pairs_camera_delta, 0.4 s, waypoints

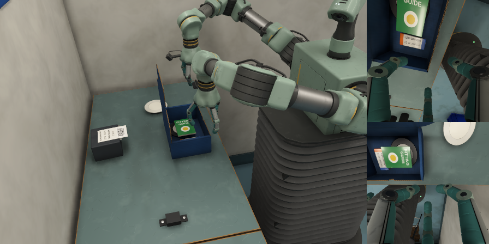R 40 -179 1249, 7 80 60, 33 -58 74, 40, tips 0 -28 147, 24 14 147, -24 14 147. L 89 0 1102, 7 80 60, 58 -52 63, 92, tips 0 54 147, 47 -27 147, -47 -27 147. Base. Camera 796, -7 -80 -60

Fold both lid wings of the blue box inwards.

R: position x=-35 y=-13 z=-5 rotation rx=-4.2 ry=+0.8 rz=-0.5 grip=+1 thumb thumb_x=+0 thumb_y=+1 thumb_z=+0 index index_x=+0 index_y=+0 index_z=+0 middle middle_x=-1 middle_y=+0 middle_z=+0 | L: position x=-17 y=-1 z=-53 rotation rx=+3.3 ry=-13.2 rz=-13.1 grip=-36 thumb thumb_x=+0 thumb_y=-21 thumb_z=+0 index index_x=-18 index_y=+10 index_z=+0 middle middle_x=+18 middle_y=+10 middle_z=+0 | base forward=+0 left=+0 turn_left=+0.0
